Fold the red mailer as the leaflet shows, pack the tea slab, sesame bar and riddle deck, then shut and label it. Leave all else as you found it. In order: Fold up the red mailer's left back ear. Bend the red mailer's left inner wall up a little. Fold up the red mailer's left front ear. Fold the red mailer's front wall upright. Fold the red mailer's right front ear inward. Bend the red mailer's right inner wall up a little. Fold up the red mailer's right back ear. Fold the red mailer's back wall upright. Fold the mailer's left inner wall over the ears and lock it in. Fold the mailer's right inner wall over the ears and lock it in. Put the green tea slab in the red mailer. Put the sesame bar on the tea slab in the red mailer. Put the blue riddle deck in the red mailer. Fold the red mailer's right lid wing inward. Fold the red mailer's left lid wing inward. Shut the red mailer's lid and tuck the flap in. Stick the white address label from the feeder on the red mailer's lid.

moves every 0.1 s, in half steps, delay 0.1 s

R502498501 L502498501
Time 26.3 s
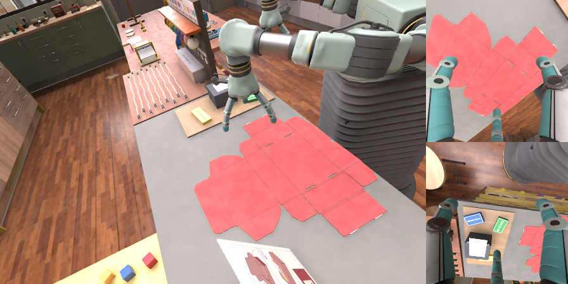C542 R543609507500600500501500400142t500418647i571541647m429541647e564571571 L506612399500600500499500600142t500582647i571459647m429459647e570562369

R502494501 L502492501
R502482501e498486499 L502480501e495486505
R502464499e498468499 L504464501e495468505
R502444499e499448496 L504444499e495450505
R504430499e501438496 L504432499e496440509
R504432501e501438496 L504432499e494442510
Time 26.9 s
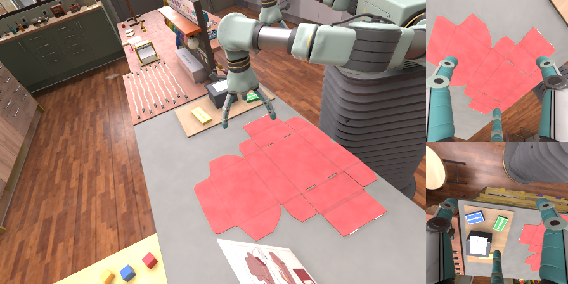C542 R543605507500600500501500400142t500418647i571541647m429541647e564567571 L506607399500600500499500600142t500582647i571459647m429459647e570558369

R502438501e499444498 L502438501e494446510
R502446501e498448499 L502446501e493450506
R502446501e498448499 L502444501e493448506
R502442499e498446499 L502442501e493446506
R502442499e498446499 L502442501e495446505
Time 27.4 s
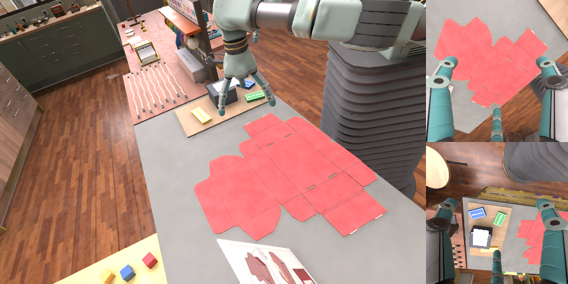C542 R543593507500600500501500400142t500418647i571541647m429541647e564555571 L506595399500600500499500600142t500582647i571459647m429459647e570546369

R502452499e496452499 L504452501e493452504
R502470501 L504468501
R502486501
L502496499
hold
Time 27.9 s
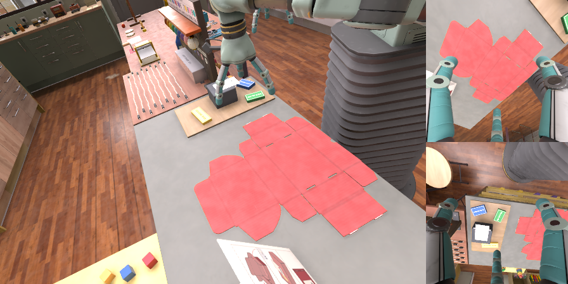C542 R543584507500600500501500400142t500418647i571541647m429541647e564546571 L506587399500600500499500600142t500582647i571459647m429459647e570537368

hold
hold
hold
B500501502
B499506512
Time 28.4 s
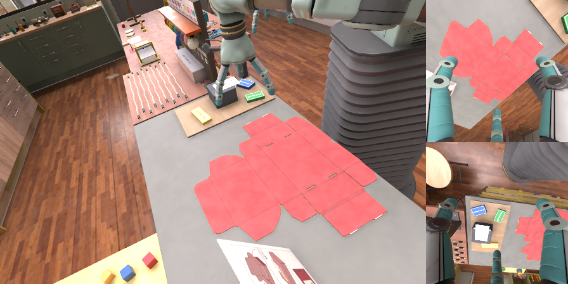C542 R543584507500600500501500400142t500418647i571541647m429541647e564546571 L506587399500600500499500600142t500582647i571459647m429459647e570538369

B499515529
B497524546
B496532560
B495537569
B495539575
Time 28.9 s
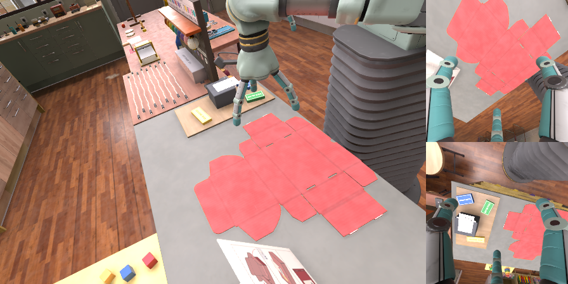C542 R540585482500600499515499401142t500418647i571541647m429541647e554546552 L518587370500600500485500599142t500582647i571459647m429459647e583538352

B495539575
B495536571
B496531561
B497524548
B498517532
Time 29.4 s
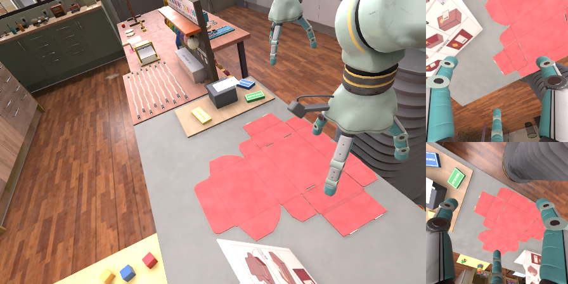C542 R545584437500600500538500407142t500418647i571541647m429541647e541546508 L550587323500600501462499593142t500582647i571459647m429459647e618537321

hold
hold
hold
hold
hold
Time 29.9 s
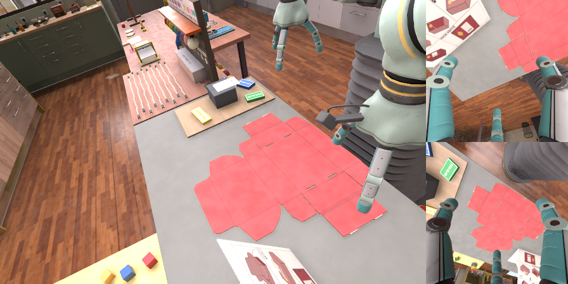C542 R546584432500600500541499409142t500418647i571541647m429541647e540546498 L556587318500600500459500591142t500582647i571459647m429459647e626537315

hold
hold
hold
hold
hold
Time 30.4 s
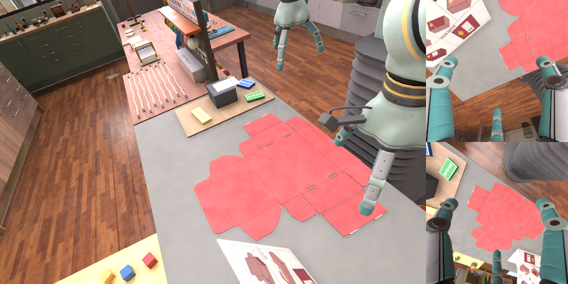C542 R547584431500600500541500409142t500418647i571541647m429541647e540546498 L556587317500600500459500591142t500582647i571459647m429459647e627538315

hold
hold
hold
hold
hold
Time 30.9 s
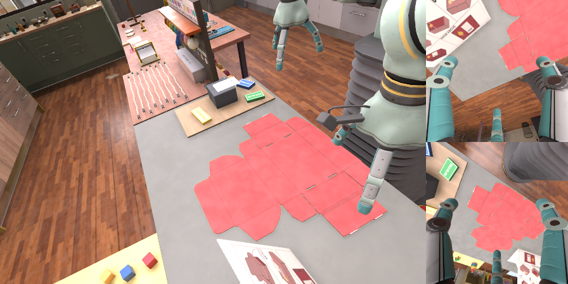C542 R546584431500600500541500409142t500418647i571541647m429541647e540546498 L556587317500600500459500591142t500582647i571459647m429459647e626538315

hold
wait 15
R498524494500478500500 L500508506500482500500t500498500i499501500m501501500
R494550487500456500500t500501500i499499500m501499500 L494518510502462501500t500493503i490506504m510506504
R489574482500438500500i499500500m501500500 L491528513504446501500t500497500i497502500m503502500
R488580478500430500500i499500500 L487532514504440501500t500493502i491505503m509505503
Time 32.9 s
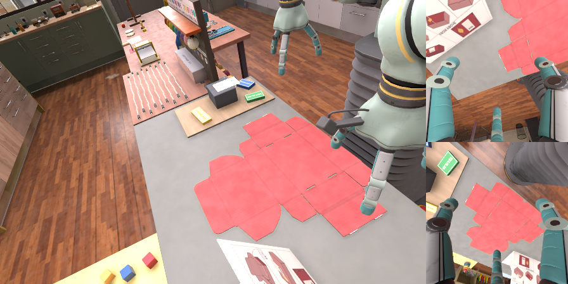C542 R546589430500600500553500415142t500419647i570540647m430540647e539547497 L555589318500600501449499586138t500578648i567462648m433462648e626538315

R488582478500430500500 L489532513504438501500t500482503i477513504m523513504
R488582478500430500500t500501500i499499500m501499500 L490532515504440501500t500498498i499500498m501500498
R488582480498430501500i500499500m500499500 L492530515504440501500t500503497
R488582480498430501500 L490530515504440501500t500505497i509495496m491495496
R488582480498430501500 L490530515504438499500t500498499i502499498m498499498
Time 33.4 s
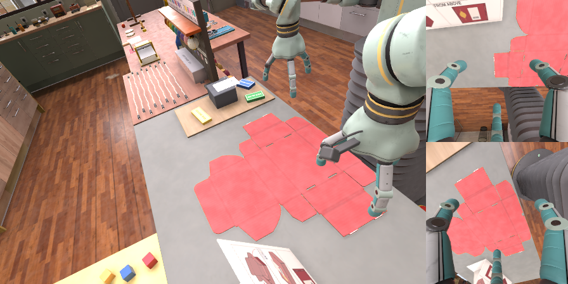C542 R543606425500600500586500450142t500420647i569540647m431540647e537556495 L553596320499600504418497557126t500573647i560465648m440465648e624544314

R488582478500430500500i499500500m501500500 L489532513504438499500t500494501i495503501m505503501
R488582478500430500500m501500500 L490532515504438499500t500480501i477514501m523514501
R488580478500430500500 L489532513506440498500t500495499i497502499m503502499
R488582478500430500500t500505501i495497502m505497502 L490530515506440498500t500501499i500500498m500500498
R490580480499430502500t500501500i501500500m499500500 L489530513506440498500t500506499i505497498m495497498
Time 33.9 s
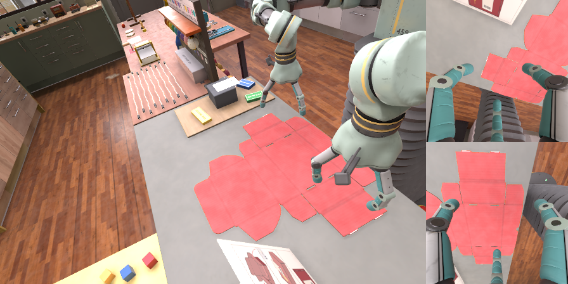C542 R540623421501600500600499496142t500420647i568539647m432539647e536563491 L550602323498600506402497518101t500560647i550471648m450471648e622550313

R488582480499434502500t500504501i495497502m505497502 L490530515506438498500t500501500
R491582484498440501500t500498499i502501499m498501499 L490532515505438496500t500495500i497502500m503502500
R492584488500456500500t500504501i496498501m505498501 L490532515505438496500t500491500i492505500m508505500
R496580493500472500500t500509502i489494503m511494503 L490532515505440496500t500483499i480511499m520511499
R499558498500486500500t500499500i502501499m498501499 L489530513505440496500t500497500i497501500m503501500
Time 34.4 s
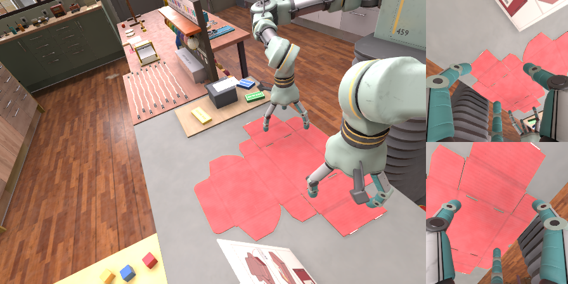C542 R538640417500600500593500537134t500425648i565537648m435537648e536571487 L547609325497600509403499475096t500557647i548472647m452472647e620556314

L490530515505440496500t500501500i500499500m500499500
L490530515507440496500t500504500i505497500m495497500
L490532515507440496500t500499500i500501500m500501500
Rt500499499 L490532515507440496500t500496500
L489532513507440494500t500495500i496502500m504502500
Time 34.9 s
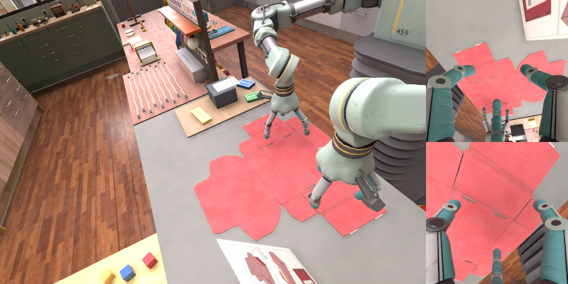C542 R538646416500600500591500541139t500422647i567539647m433539647e536575486 L545616328495599511421503438088t500554647i544474647m456474647e618562314

L489530513507440494500t500495500e482540511
L489530513507440494500t500495500i496502500m504502500
L490530515507438494500t500495500i496502500m504502500
L490532515507438494500t500495500i496503499m504503499
L490532515507440494500t500495498i496503498m504502498
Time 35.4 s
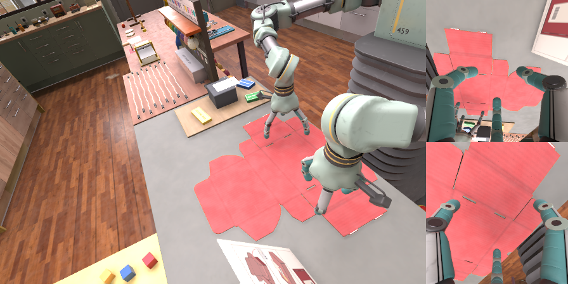C542 R537646416500600500591500541140t500422646i567539647m433539647e536575486 L542623330494599514454509412076t500546647i539477647m461477647e616569315

L490532515508440492500t500492499i491505499m509505499
L489530513508440492500t500481496i477513493m523513493
L489532513508440492500t500496494i497502494m503502494
L489530513508440492500
L490534515508440492500t500506496i508496496m492496496
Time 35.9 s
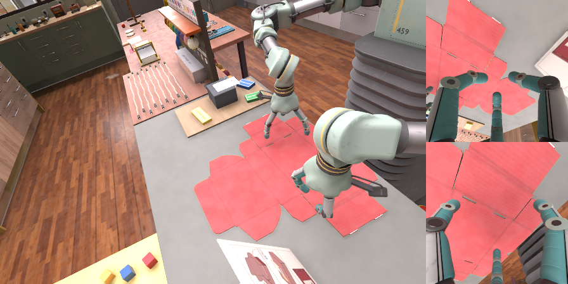C542 R537646416500600500591500541140t500422646i567539647m433539647e536575486 L539630333493598517495516401045t500533641i525486640m475485640e614575317

L490536515508440492500t500500495i501499495m498499495
L490544515506442492500t500498496i498501494m502501494
L491556513507452494500t500498497i497502495m503502495
L494566510505464495500t500498497
L499554504503478497500t500497497
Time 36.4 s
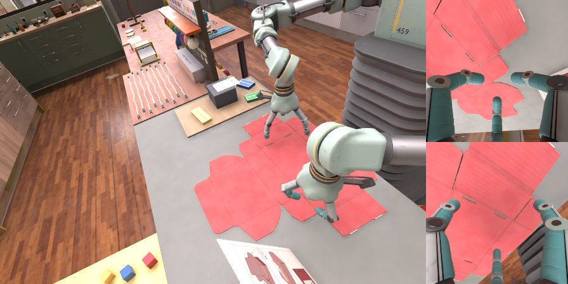C542 R537646416500600500591500541140t500422646i567539647m433539647e536575486 L536639336492598519533520408050t500535635i528484633m472484633e612583320

Lt500495498i497501499m502501499
L502508501t500495500i491505496m508505496
Lt500501501i500499500m501500500
Lt500501499i502499501m498499501
hold
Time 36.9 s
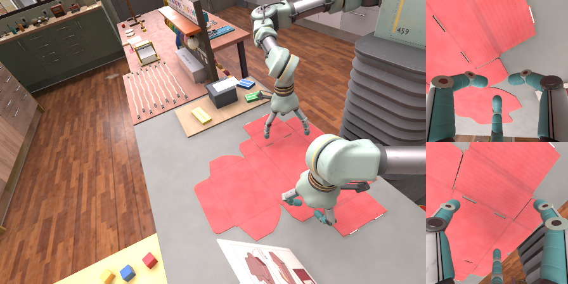C542 R537646416500600500591500541140t500422646i567539647m433539647e536575486 L536645336491598519540521411041t500531634i523486631m476486631e612587321

Lt500500499
hold
R502496501 L503494503
hold
R503496503
L505496503
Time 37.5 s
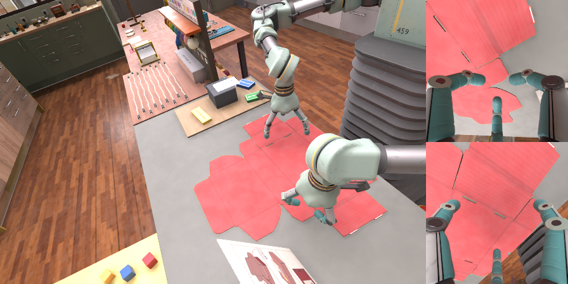C542 R538645416500600500591500541140t500422646i567539647m433539647e536575486 L536644336491598519540521411045t500531632i526485632m473485632e612587321

hold
hold
hold
R501520498
R501542496
R503554495
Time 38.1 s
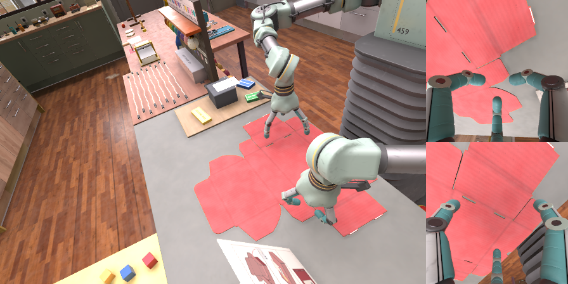C542 R537646416500600500591500541140t500422646i567539647m433539647e536575486 L537644336491598519540521411045t500531632i526485632m473485632e613587321

R501550496499500502500
R501538498
R502530499
R502520501
hold
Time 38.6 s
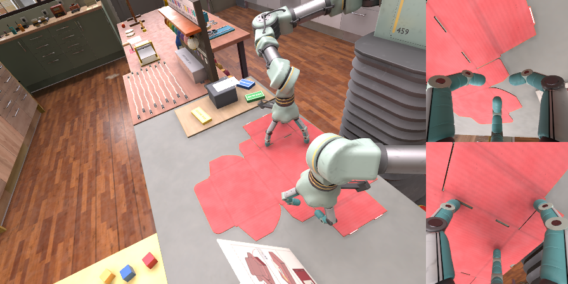C542 R537656415500600500591500541140t500422646i567539647m433539647e537581484 L536644336491598519540521411045t500531632i526485632m473485632e613587321

hold
hold
hold
R503510503 L497530503
R503516503 L495562505
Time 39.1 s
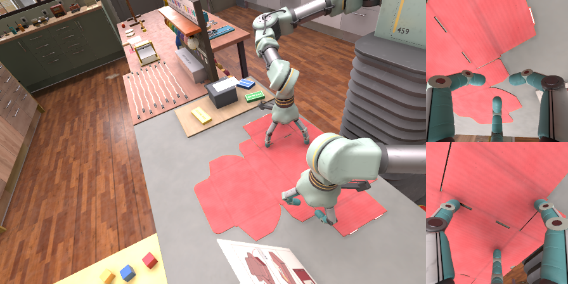C542 R537656415500600500591500541140t500422646i568539647m432539647e537582484 L537644336491598519540521411045t500531632i526485632m473485632e612587321

R503520503m500499499 L492584510
R501526504 L493580514
Ri499499500 L493554519
L492528523
Ri498499500m500498501 L489508522
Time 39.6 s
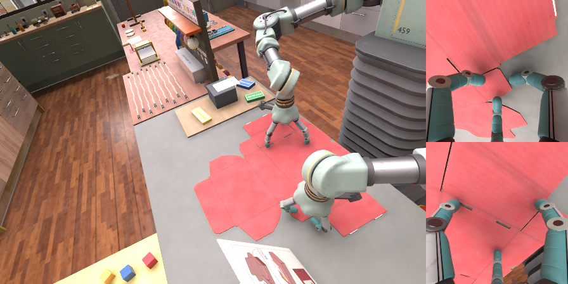C542 R537656415499600500591501541141t500422646i569540646m432540645e537582484 L535658338492598519540521411045t500531632i526485632m473485632e611594325

Rt500500501m500497502 L491500519
Ri498498501 L495488514
L497476511
Ri497497502 L497466511
Rt500499500m500496501 L495460512t500496499
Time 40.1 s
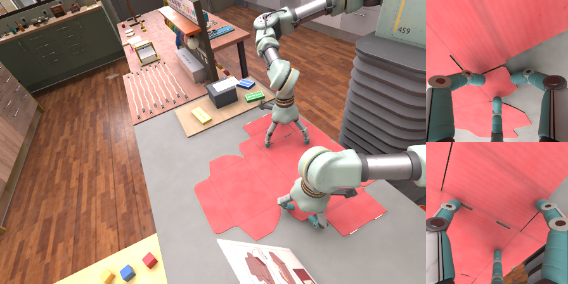C542 R537656415499600499591501541141t500423647i569540645m432541646e537582484 L534657341491598519540521411048t500534634i526485632m473485632e609595326

L493454519
Ri497496502m500495501 L490450525t500494498
R503526503 L487448535
Rt500499499i496496502 L483450544t500493497
L480458549t500493498
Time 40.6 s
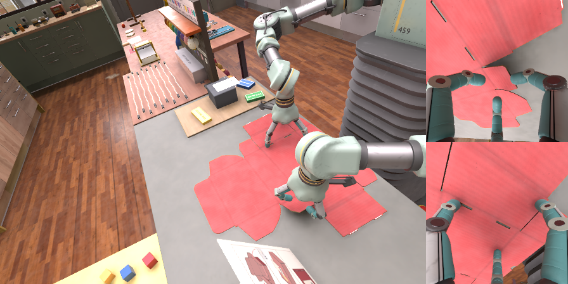C542 R537656415499600499591501541141t500422647i569540646m433540646e537582484 L533648343491598518540520411047t500533633i526485632m473485632e608590326

Ri496496503m500495502 L478468556
L475486561504502501500
L473502567509502504500
Ri496496502m500495501 L472516572516500506500t500501503
Ri495495502 L470526572523500508500t500504505
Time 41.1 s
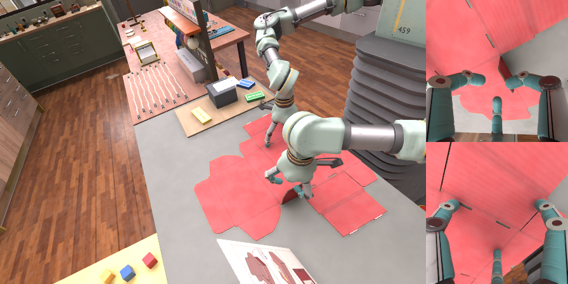C542 R537656415500600500591500541141t500421646i568540647m433539647e537582484 L528642354490597521539523411040t500523627i526485632m473485632e603587330

Rm500495500 L473538567528500511500t500507506
L473536561531500514500t500506503
Rt500500501 L480540549528500513500t500504502
L485540537524500512500t500504501
Rt500501501m500494501 L490530523517500508500t500502501
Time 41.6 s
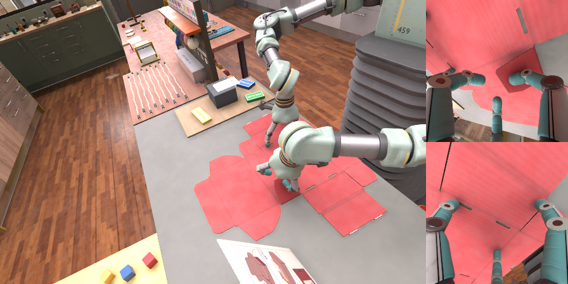C542 R537656415500600500591500541141t500421646i568539646m432539646e537582484 L522650367483591538537541417046t500532634i526485632m473485632e602596336

Lt500501500
hold
Rm500494502
Lt500499499
Ri494495503
Lt500499499
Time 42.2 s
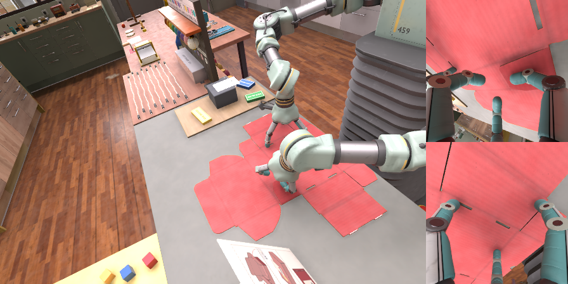C542 R537656415500600500591500541141t500421647i568540646m432539646e537582484 L521653369481588543536547419047t500533634i526485632m473485632e603600337

Rt500501500 Lt500499500
Ri494494502 L500502500
Rt500502500
Rm501494501
Rt500502501 L500500500
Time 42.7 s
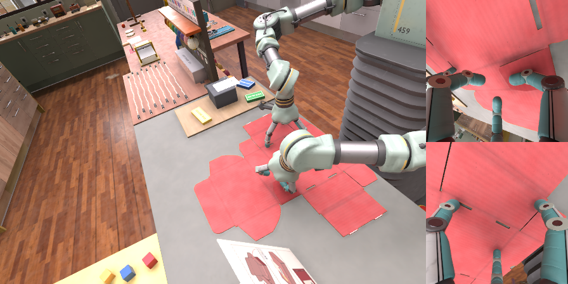C542 R537656415500600500591500541141t500421646i568540646m432539647e537582484 L521653369481588543536547419045t500531633i526485632m473485632e603600337

Lt500500501
hold
hold
Ri494493503
Rt500503501 L505488488493500498500
L512466470481500493500
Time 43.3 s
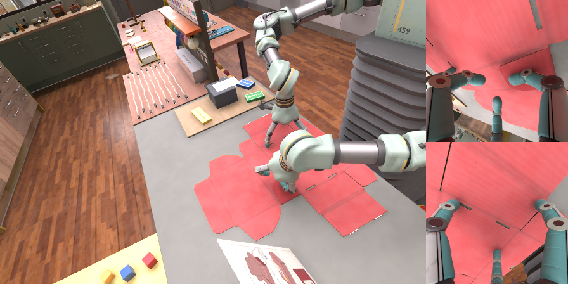C542 R537656415500600499591500541141t500421646i568540646m432539647e537582484 L521653369481588543536547419045t500531634i526485632m473485632e602600337

Ri493493503 L524448444472500487500e494448477
L533442423465500485500t500501501
L542440410467500484500t500501500
L551434405474500486500t500500499
L566444407483500490500
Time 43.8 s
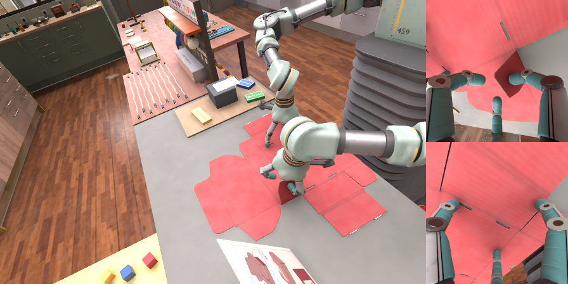C542 R537656415500600500591500541141t500421646i568540646m432539646e537583484 L526645358488596527539529413046t500531634i526485632m473485632e603591332

L589474416490500494500
Rt500504501i493492503 L606506426
Rm502494501 L618528431
L621534436
Rt500504502 L621536436
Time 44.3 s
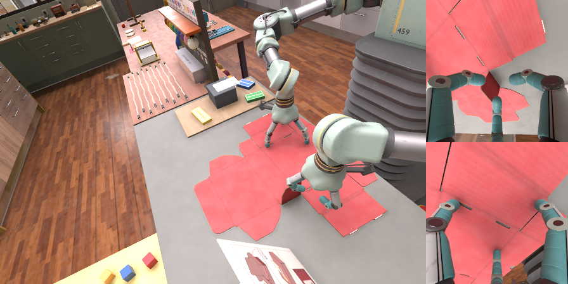C542 R537656415500600500591500541141t500421646i568539646m432539646e537583484 L543640341491598519540521411045t500531633i526485632m473485632e617587316

Ri492492504 L615542442
L602552449
R501526504m502493502 L577566464
L545578484
Rt500505501 L517570502
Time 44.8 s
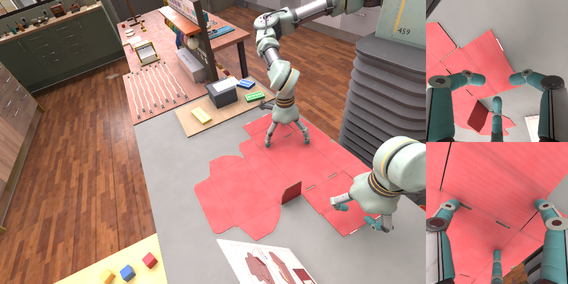C542 R537656415500600500591500541141t500421647i568539647m432539646e537583484 L566650330491598519540521411045t500531633i526485632m473485632e640593305

Ri491492503 L498548515
L491522519
L491506519
Rm502493503 L494496516
Ri491492503 L497484511
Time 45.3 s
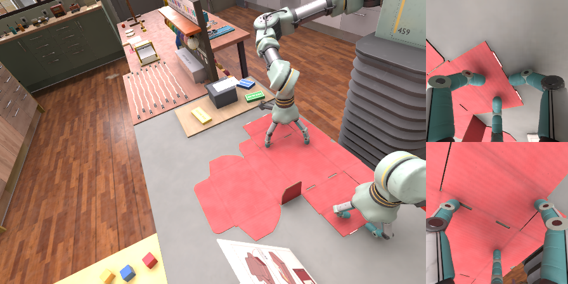C542 R537656415500600500591500541141t500421646i568539647m432539646e537582484 L567659331492598519540521411045t500531632i526485632m473485632e641598306

L498474507
L496464507
Rt500506502 L495456512t500498499
L493452519
Rm502493501 L488448526t500496498
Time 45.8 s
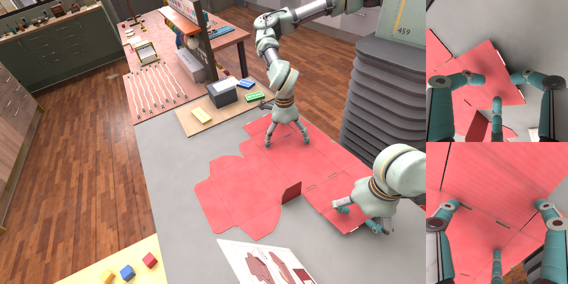C542 R537656415500600499591500541141t500421646i568539646m432539647e537583484 L567654333492598519540521411047t500534634i526485632m473485632e640596306

Ri490491503 L484448533
L482452542t500494497
L478458549t500493497
L477468554t500493498
L477476554t500493499
